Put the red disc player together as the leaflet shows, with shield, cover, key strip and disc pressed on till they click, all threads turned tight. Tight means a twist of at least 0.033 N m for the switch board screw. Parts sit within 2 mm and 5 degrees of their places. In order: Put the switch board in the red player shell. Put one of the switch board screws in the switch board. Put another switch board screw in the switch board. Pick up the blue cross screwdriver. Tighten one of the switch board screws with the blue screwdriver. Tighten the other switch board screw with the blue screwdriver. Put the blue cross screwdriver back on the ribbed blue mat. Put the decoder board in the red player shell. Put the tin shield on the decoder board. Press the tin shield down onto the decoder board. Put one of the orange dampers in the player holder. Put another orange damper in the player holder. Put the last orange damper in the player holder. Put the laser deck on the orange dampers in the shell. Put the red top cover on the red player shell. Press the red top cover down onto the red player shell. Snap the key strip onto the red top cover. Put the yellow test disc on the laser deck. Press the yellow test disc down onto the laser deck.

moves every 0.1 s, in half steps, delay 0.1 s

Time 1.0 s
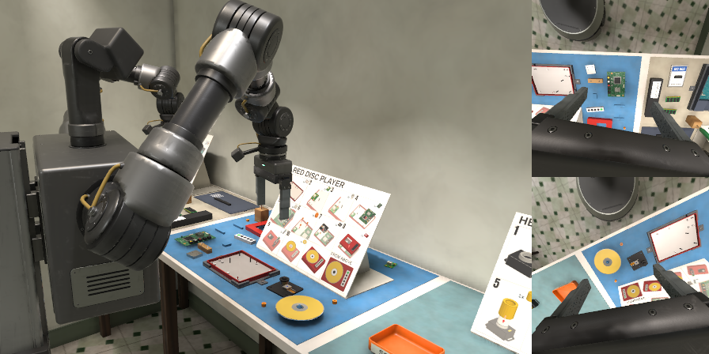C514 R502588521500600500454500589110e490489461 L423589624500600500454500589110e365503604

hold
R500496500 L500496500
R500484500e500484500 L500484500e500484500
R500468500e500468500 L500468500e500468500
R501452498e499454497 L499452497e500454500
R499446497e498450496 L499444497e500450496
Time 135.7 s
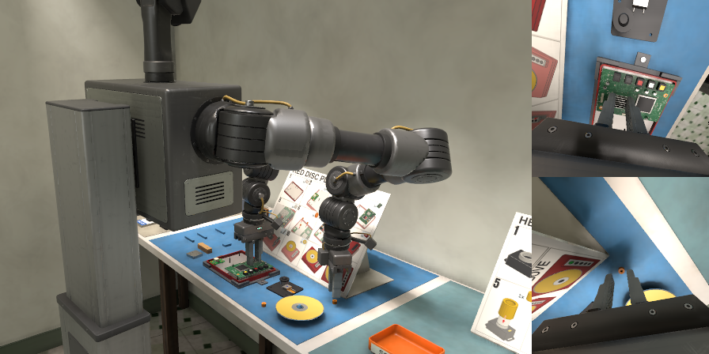C514 R543646526500600500515500401024e580547488 L490645569500600500422500438019e469550620

L499500502
hold
hold
L498502499
L497504501e501498498
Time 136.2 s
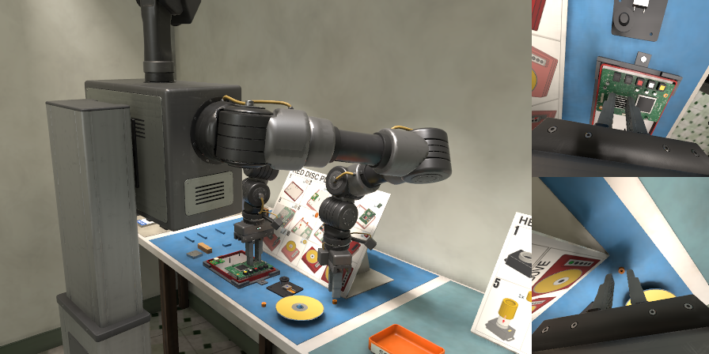C514 R543646526500600500515500401024e580547488 L490645570500600500422500438019e469550620

L497508501e501500498
L500510500
L498512499
L500512500
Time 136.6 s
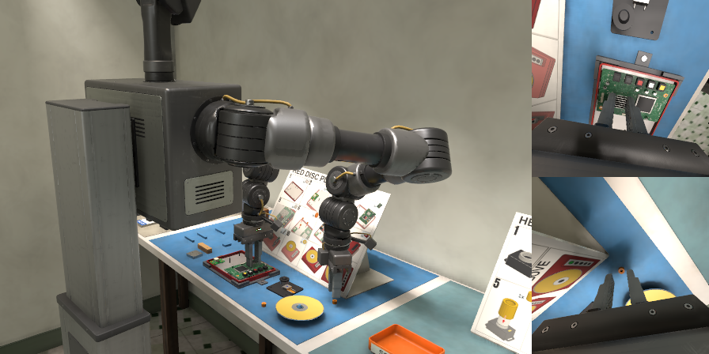C514 R543646526500600500515500401024e580547488 L489647570500600500422500438019e469551620

L500512500
L500508500
L500500500
hold
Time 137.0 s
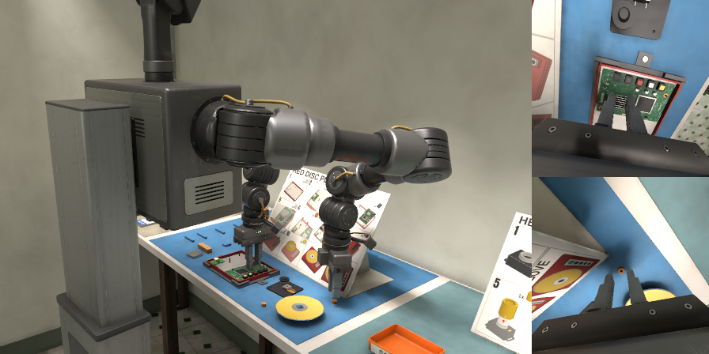C514 R543646526500600500515500401024e580547488 L489648570500600500422500438019e469551620

hold
hold
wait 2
L500500500500500500510
L498500499500500500508
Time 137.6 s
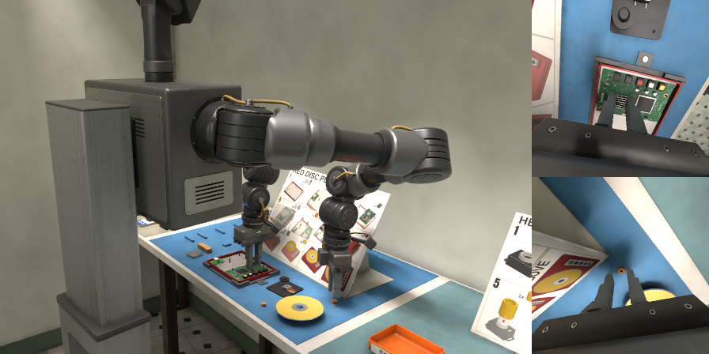C514 R543646526500600500515500401024e580547488 L489648570500600500422500438019e469551620

hold
hold
L500494500
L500476500
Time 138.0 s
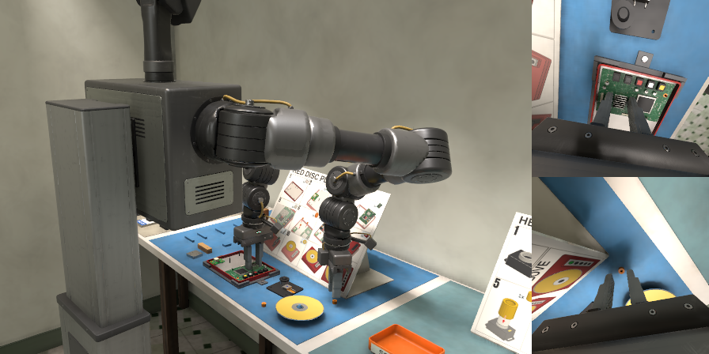C514 R543646526500600500515500401024e580547488 L489648570500600500422500438027e469551620

L495454504500494500525
L476442514500474500500
L452446528500450500500e475442536
L428458541500428500500e458444549
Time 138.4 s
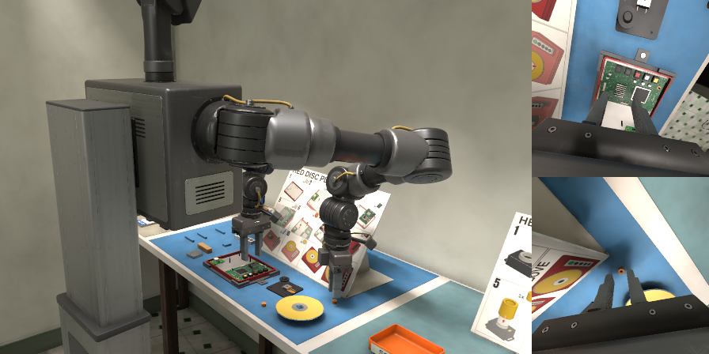C514 R543646526499600500515500401024e580547488 L485638572500600500433500426052e466543624

L413472551500414500500e439464557
L405484553499404502500e423488562
L406490554500404500500e417494560
L406498554500404500500
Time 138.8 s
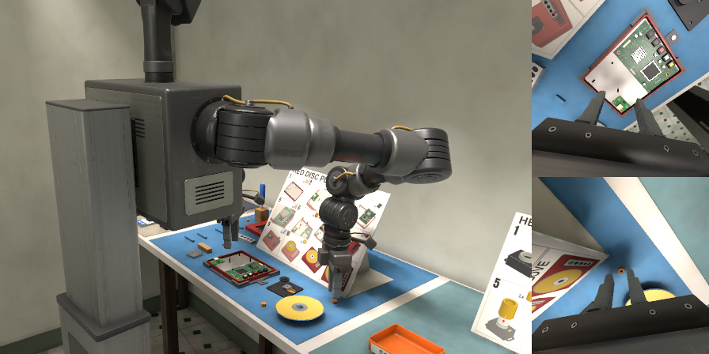C514 R543646526500600500515500401024e580546488 L468634583500600500488500401052e453538635

L407506553500404500500
L406514552499404502500
L408520551499408502500
L421528545502420501500
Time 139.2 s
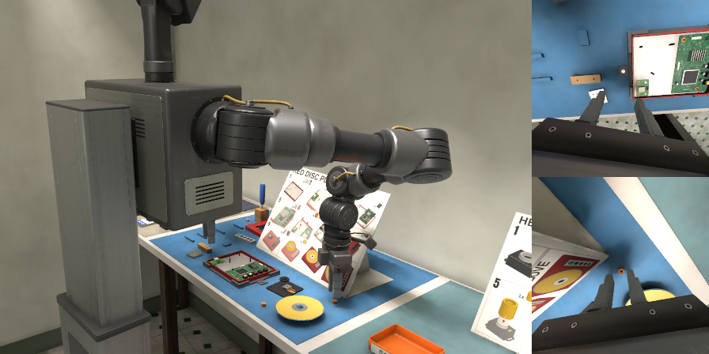C514 R543646526500600500515500401024e580547488 L450636593500600499549499413052e432541646

L438536536502436501500
L465544521502464501500
L486542508
L500528500
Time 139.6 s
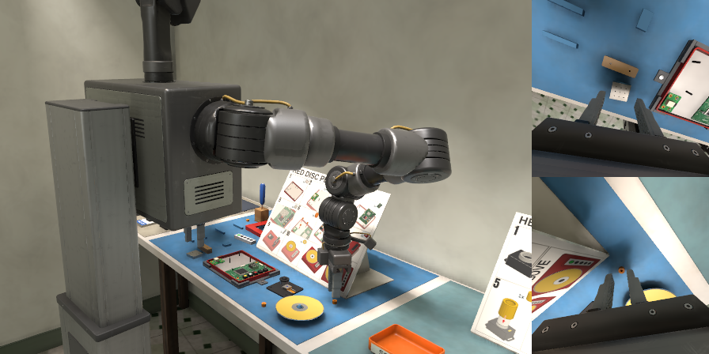C514 R543646526500600500515500401024e580547488 L441644598500600500573500432052e419548648

hold
hold
hold
L492508493501500498500
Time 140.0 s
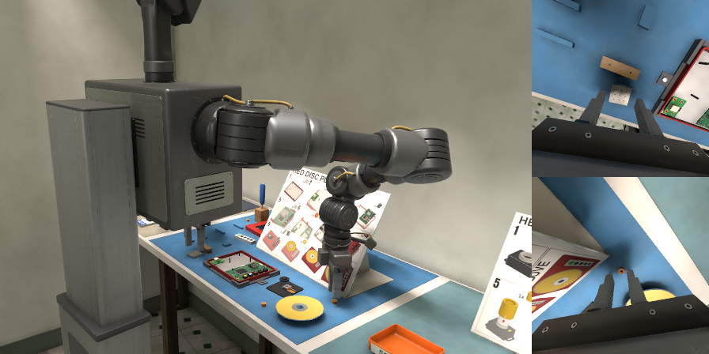C514 R543646526500600500515500401024e580547488 L442646598500600500573500431052e419549648

L488518489505500496500
L488524489
L492524493
L498520496501500498500
